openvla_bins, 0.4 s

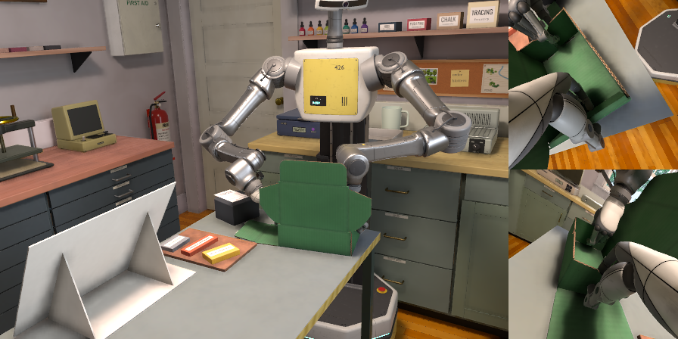R 103 184 1444, 33 92 20, 71 -10 -70, 0, tips 19 45 122, 19 61 124, 7 49 68, -11 46 59. L 302 198 1346, 49 87 9, 79 -40 -46, 15, tips 16 -29 122, 18 -73 123, 7 -47 80, -11 -43 71. Base. Camera 637, -5 -95 -30

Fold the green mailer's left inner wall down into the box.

128 128 128 128 128 128 0 128 128 128 128 128 128 128 128 128 128 128 128 132 130 127 119 136 104 15 128 126 128 128 130 128 128 128 127 128 127 126 128 128 128
